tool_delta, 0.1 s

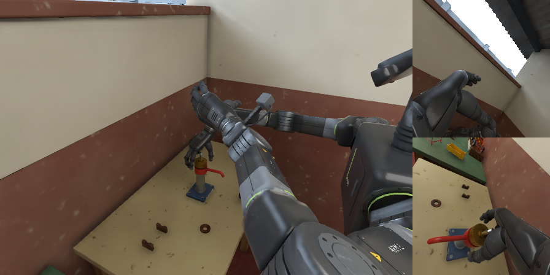R -13 559 794, 0 100 -1, -84 0 -55, 86, tips 15 -4 124, 24 97 125, 6 97 125, -10 41 66, -21 40 59. L 40 205 618, 17 2 99, 91 38 -16, 96, tips 15 12 123, 21 -106 124, 4 -106 125, -13 -107 122, -28 -104 102. Base. Camera 724, 1 49 87, 100 -2 0

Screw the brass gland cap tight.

R500507500500500500499t500500500i500499500m500500500r500500500l501500500 L500500500500500500500 B500500500
